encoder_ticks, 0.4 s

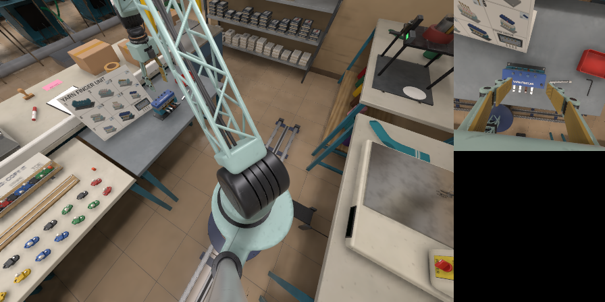R joints 25 49 85 -1 48 -24, 830 -376 1034, -2 0 -100, 0 -100 0, 100. Torso joints 240. Base. Camera 15 152 1653, 26 -44 -86, -86 -51 0
2332,2602,3013,2039,2589,1771,100,240,0,0,2048

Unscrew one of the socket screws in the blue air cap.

2334,2601,3023,2048,2568,1762,100,240,0,0,2048
